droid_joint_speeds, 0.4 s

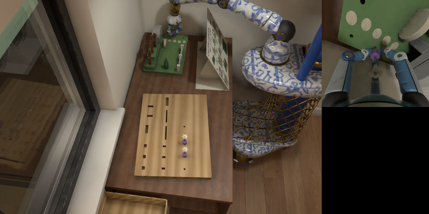R joints 23 70 -4 44 3 62 -24, 656 -277 62, 6 -4 -100, 100 -3 6, 18, tips 0 -17 146, 13 8 147, -17 9 146. Torso joints 548. Base. Camera 483 1277 1299, 11 -60 -79, -99 -13 -4

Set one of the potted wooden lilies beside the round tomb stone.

[0.01, 0.02, 0.01, -0.01, 0.01, -0.01, -0.01, 0.98, 0.000, 0.000, 0.000, 0.000, 0.000, 0.000, 0.000, 0.000, 0.000, 0.000, 0.000, 0.000, 0.000]
